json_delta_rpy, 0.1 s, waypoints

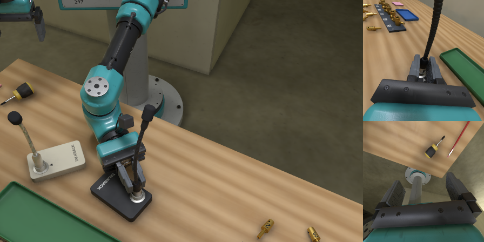R 625 -233 994, 0 0 -100, 0 -100 0, 94. L 978 32 864, 91 37 -20, 38 -92 0, 18. Camera 1402 61 1557, -64 10 -76, 9 99 4

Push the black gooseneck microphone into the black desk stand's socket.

{"right": {"position": {"x": 0.2, "y": -0.1, "z": -0.2}}, "left": {"position": {"x": 0.1, "y": 0.2, "z": -10.9}, "rotation": {"roll": -0.1, "pitch": 0.4, "yaw": -0.1}, "grip": 0.00}}
